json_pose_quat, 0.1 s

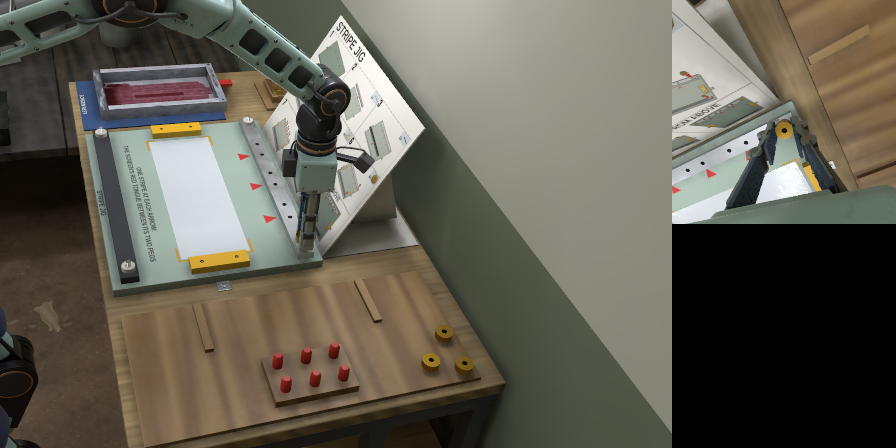R 622 -44 63, 0 0 -100, -20 -98 0, 26. Base. Camera 241 -1023 943, 32 71 -63, 94 -32 12
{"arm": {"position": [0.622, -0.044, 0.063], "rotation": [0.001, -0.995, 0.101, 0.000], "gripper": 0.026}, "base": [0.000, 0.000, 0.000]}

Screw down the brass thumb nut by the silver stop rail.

{"arm": {"position": [0.623, -0.044, 0.063], "rotation": [0.001, -0.992, 0.129, -0.001], "gripper": 0.000}}
